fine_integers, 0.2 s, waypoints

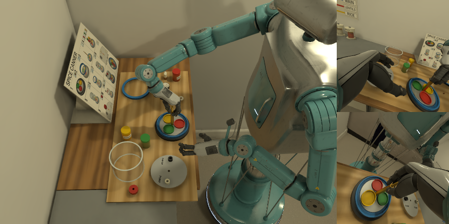R 447 -79 123, -3 6 -100, -87 49 5, 6, tips 15 36 124, 24 57 125, 6 57 125. L 376 93 152, 41 -71 -57, -86 -50 0, 80, tips 15 0 125, 21 -94 126, 4 -94 125. Base. Camera 478 749 1180, -1 -62 -79, -100 3 -1
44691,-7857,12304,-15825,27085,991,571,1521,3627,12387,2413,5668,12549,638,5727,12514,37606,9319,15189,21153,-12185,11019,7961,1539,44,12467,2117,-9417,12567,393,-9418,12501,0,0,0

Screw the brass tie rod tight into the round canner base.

44722,-7945,12204,-10843,29320,963,0,1621,4527,12087,2286,5003,12360,569,5220,12295,37651,9319,15200,21155,-12184,11016,7966,1558,49,12465,2114,-9435,12565,392,-9351,12501,5,-18,-1
